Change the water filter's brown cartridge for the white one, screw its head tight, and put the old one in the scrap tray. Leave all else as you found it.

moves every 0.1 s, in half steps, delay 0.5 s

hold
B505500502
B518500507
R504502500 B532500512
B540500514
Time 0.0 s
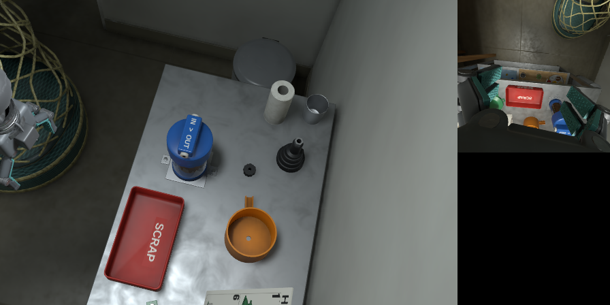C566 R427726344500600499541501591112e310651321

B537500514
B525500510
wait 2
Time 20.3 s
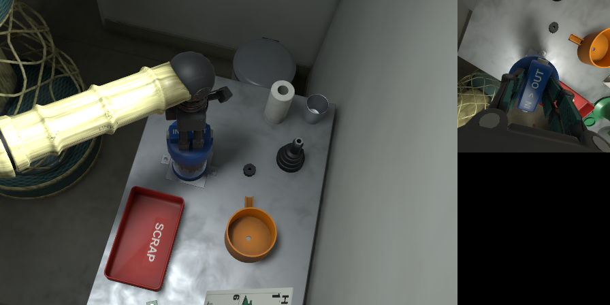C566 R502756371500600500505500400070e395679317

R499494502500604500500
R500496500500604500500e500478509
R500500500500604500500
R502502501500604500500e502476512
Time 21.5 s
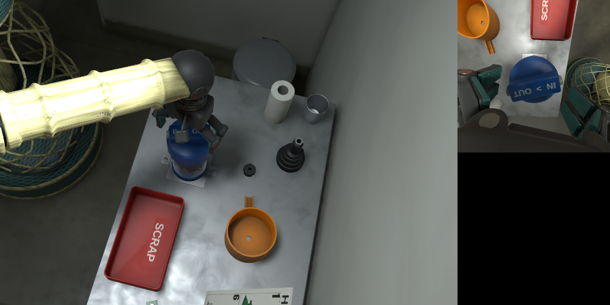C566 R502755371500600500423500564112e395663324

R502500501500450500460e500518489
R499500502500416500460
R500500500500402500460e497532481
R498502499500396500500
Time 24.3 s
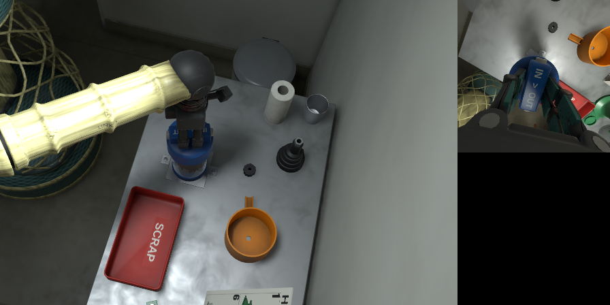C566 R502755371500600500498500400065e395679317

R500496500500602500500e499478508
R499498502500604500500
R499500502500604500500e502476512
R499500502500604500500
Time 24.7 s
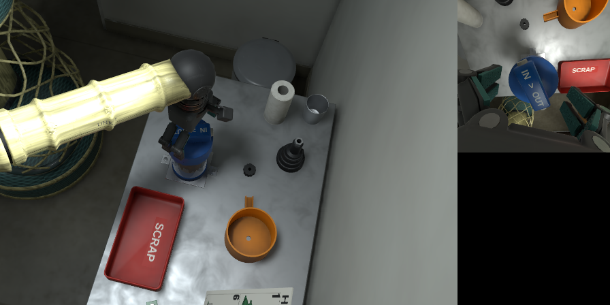C566 R502754371500600500429500430112e395674319

R499502502500604500500e503476514
R502502501500604500500
R500504500500602500500e504474517
R500502500500604500500
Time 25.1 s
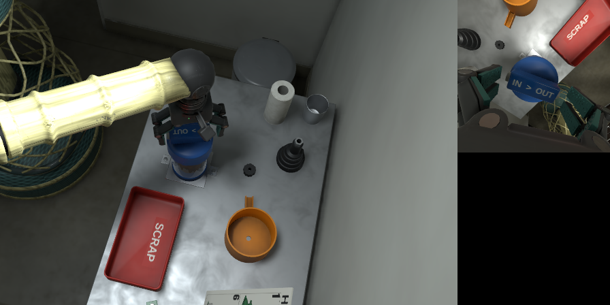C566 R502754371500600500400500502112e395668322

R499502502500592500460e504476517
R501502503500564500460
R499506502500524500460
R500502500500476500500
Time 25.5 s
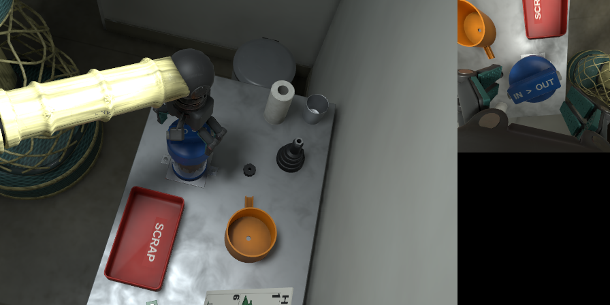C566 R502755371500600500431500573112e395662325

R500500500500436500500e498522484
R500498500500410500460
R500500500500400500460e497532481
R500500500500396500460
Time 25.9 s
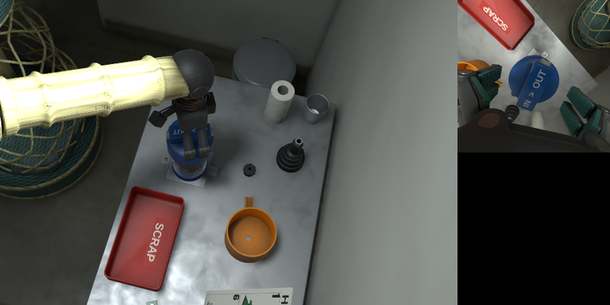C566 R502755371500600500483500598112e396658328

R500500500499400502460e500530485
R500500500499412502466
R500500500500428500500e500518491
R500494500500460500500
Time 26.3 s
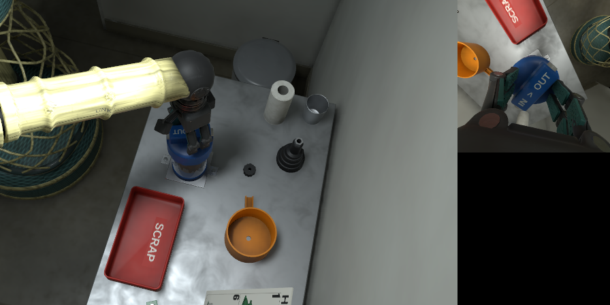C566 R502755371500600500436500577062e395664324

R499490502
hold
hold
hold
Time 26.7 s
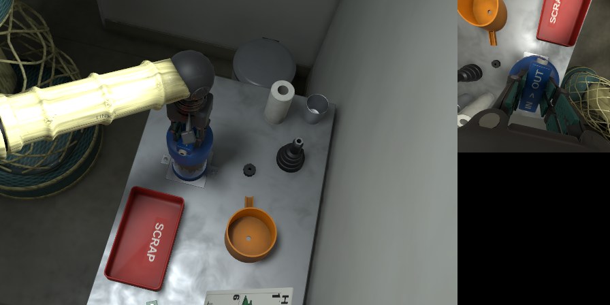C566 R502755371500600500401500517034e395669321

R500494500500498500500
R500474500
R500452504e494486504
R504440517e499480508
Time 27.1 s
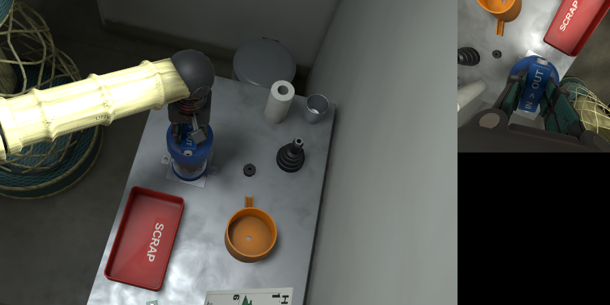C566 R502754371500600500400500506034e395669321

R505444533e508476517
R512460562e525474528
R518476589e542478540
R522492601e552482546
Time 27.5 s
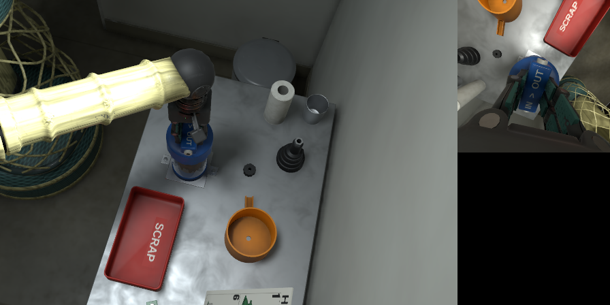C566 R502751371500600500400500505034e394667322

R520504605e555488548
R518520599e556496546
R517538592e555504544
R514564569e549518532
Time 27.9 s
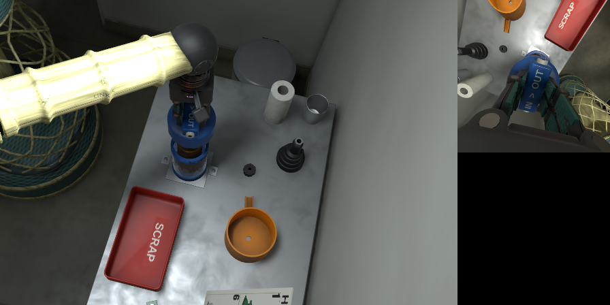C566 R504741381500600500400500505034e399662328

R509584545e539532517
R503596519e530540506
R498604504e526544500
R498604499e522548494
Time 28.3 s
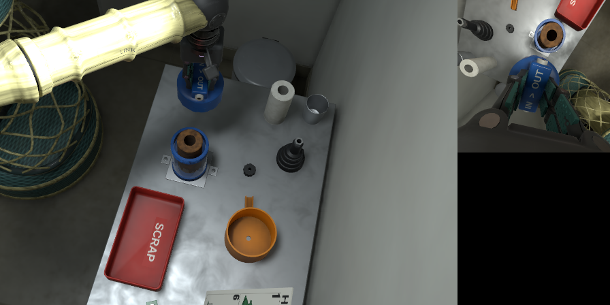C566 R508743403500600500400500505034e411660338

R499598497e524546500
R499582497e518538499
R498566499e515532500
R500544500e511524500
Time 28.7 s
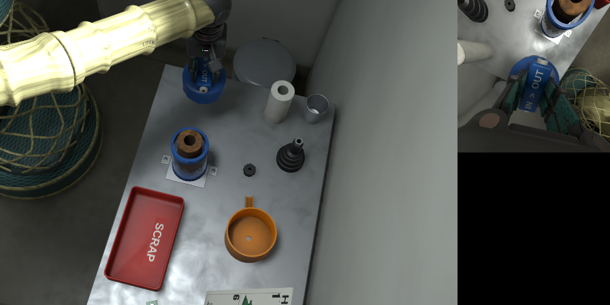C566 R510762412500600500400500505034e419668341

R497530501498500499514
R498512499
R500502500500500500500
hold
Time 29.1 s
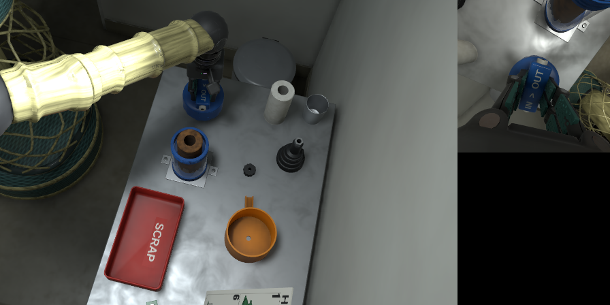C566 R510782412500600500400500505034e424677341

hold
R499500502
hold
hold
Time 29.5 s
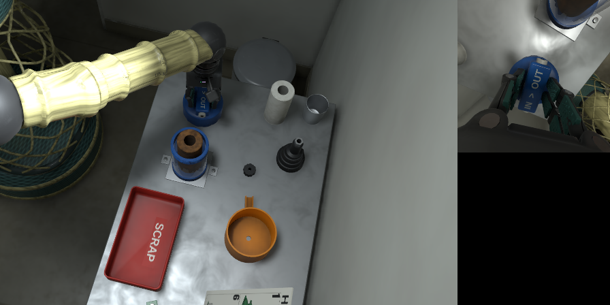C566 R510788411500600500400500505048e425679341

hold
R500476500500500500509
R500450500500500500525
R500422500e480466496
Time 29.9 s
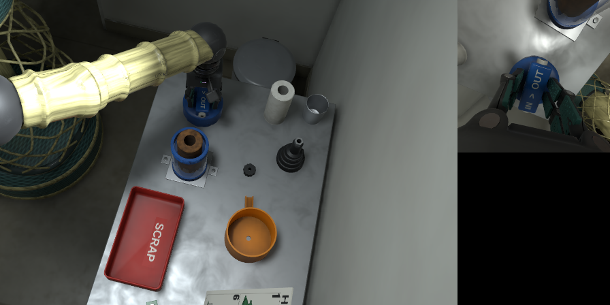C566 R510788412500600500400500505048e425679341

R497408501500500500518e476462494
R500404496e474458495
R497408486500500500512e471462492
R492426459e461472479
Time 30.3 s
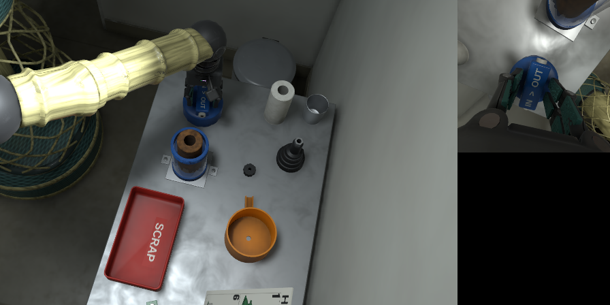C566 R510783411500600500400500505070e423676341

R486444431499500502503e452482466
R483468408e446496455
R482484401e445504452
R480494400e445510452
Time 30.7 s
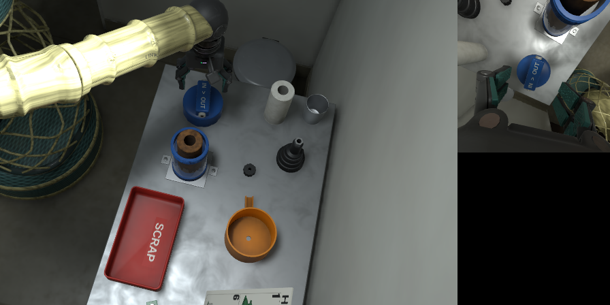C566 R509763410501600500400501505095e417667339

R482502407e449514456
R485514419e461516465
R488522438e472516475
R494524465
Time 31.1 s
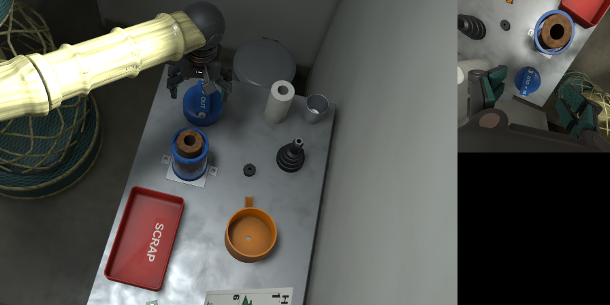C566 R506754391500600500400500505098e406666330

R498522484
R499514497
hold
hold
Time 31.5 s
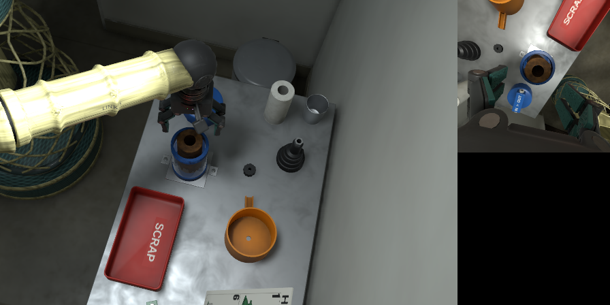C566 R503756373500600500400500505098e397669322

R500498500
hold
hold
hold
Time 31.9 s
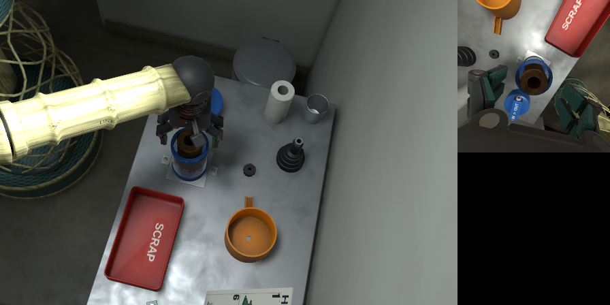C566 R502760371500600500400500505098e396671321

R501498503
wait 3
R499514502500500500477
R501530503500500500476
R502532501
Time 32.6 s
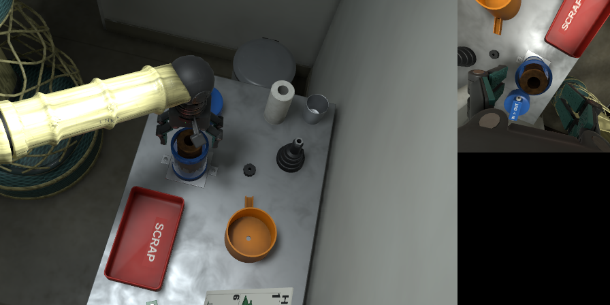C566 R502759371500600500400500505098e396670322

R502524501
R499512502
hold
hold
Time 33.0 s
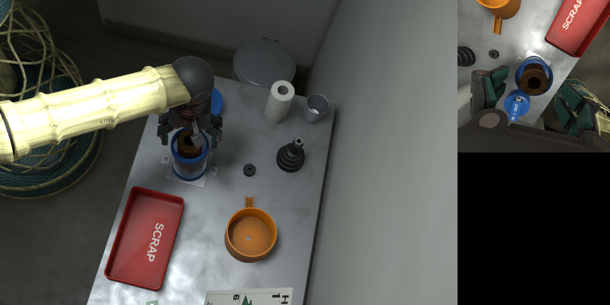C566 R502763372500600500400500505076e397671322

R500500500500500500460
R500500500500500500460
R499500502500500500460
R499500502500500500460
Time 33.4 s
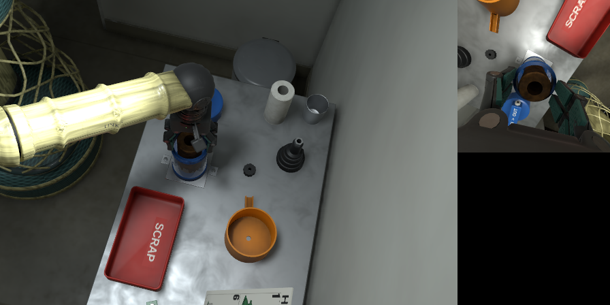C566 R503766372500600500400500505074e398672322

R500500500500500500490e498508495
R500500500500500500490
R500500500500500500490
hold
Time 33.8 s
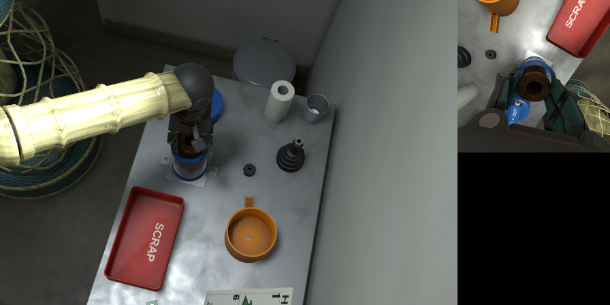C566 R503766372500600500400500505056e398672322

hold
hold
hold
R502476501
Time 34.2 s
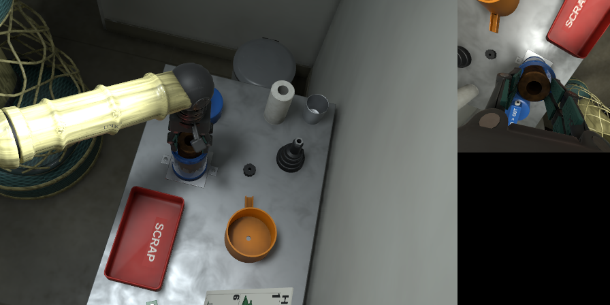C566 R503766372500600500400500505056e398673321

R501448503
R499418502e483470504
R499402502e481466505
R499396502e482462507
R500402500e483462508
R495416491e481470505
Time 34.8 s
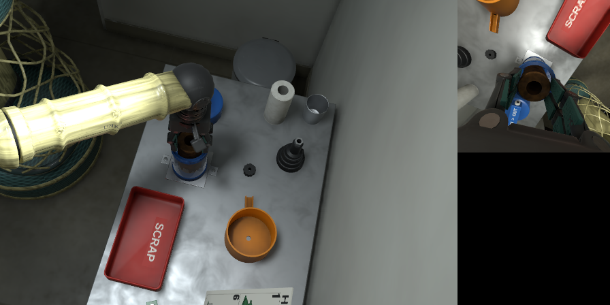C566 R503763371500600500400500505056e397671322

R489432480
R473454451
R460474426e440504467
R450488409502502501500e431518457
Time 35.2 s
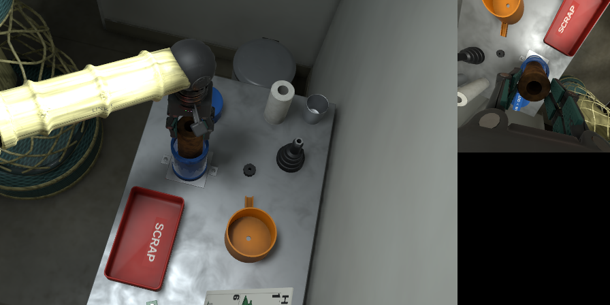C566 R502742372500600500400500505056e393663323

R449496406e431520459
R448504408e431522463
R450512410e434524467
R451522411e440530467
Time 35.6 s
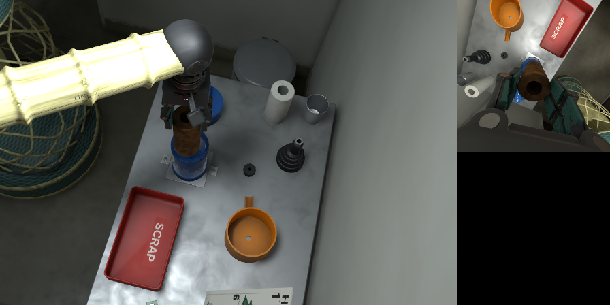C566 R499729364500600500400500505056e383661319

R453534417e444534469
R462558431e457536475
R473572451e472540479
R487574475
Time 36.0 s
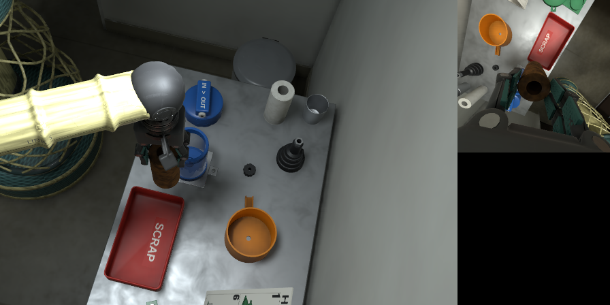C566 R487729343500600501400500506056e368666311

R496568494
R499548502
R498532504
R499514502
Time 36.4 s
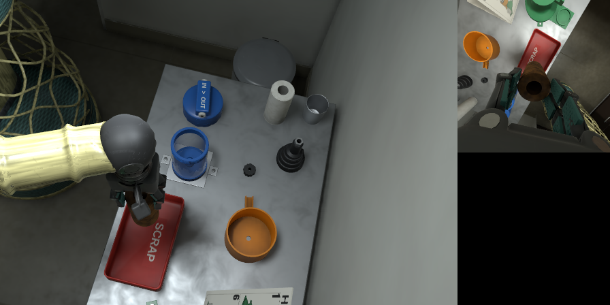C566 R478739326500600501400500506056e358674305

hold
hold
hold
hold
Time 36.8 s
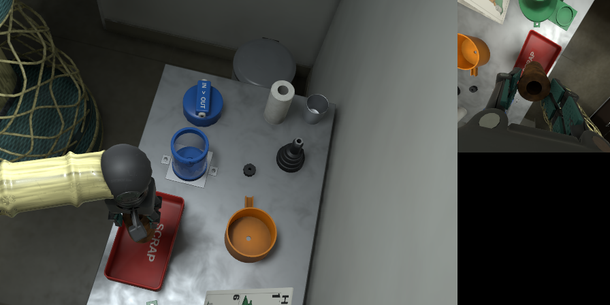C566 R477752324500600500400500506056e359678304

R501514503
R501532503
R499548502
R499554502e505524493
R499548502
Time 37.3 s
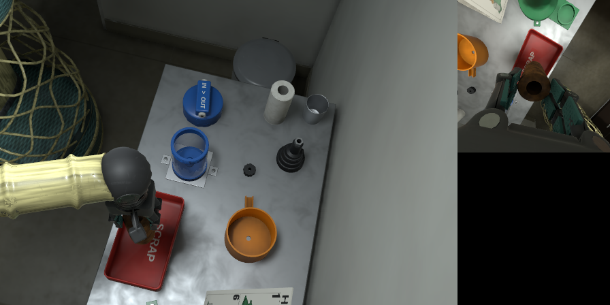C566 R477754324500600500400500506056e359678304

R499536502
R501524503
R501516503498500499514
R499510502
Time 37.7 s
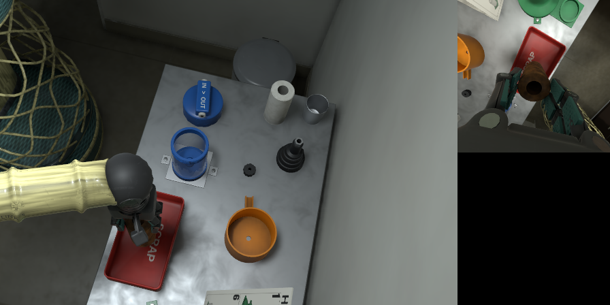C566 R477763324500600500400500506056e360681303

hold
hold
hold
hold
